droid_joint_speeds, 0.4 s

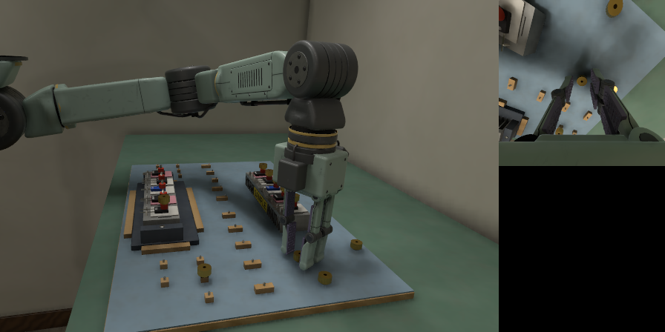R joints 14 98 82 82 83 99 -106, 552 -476 36, 0 1 -100, 14 -99 -1, 30. Torso joints 570. Base. Camera 214 -783 292, 58 76 -29, 80 -60 5

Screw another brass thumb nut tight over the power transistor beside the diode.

[0.00, -0.01, 0.01, 0.01, 0.01, -0.01, 0.01, 0.75, 0.000, 0.000, 0.000, 0.000]
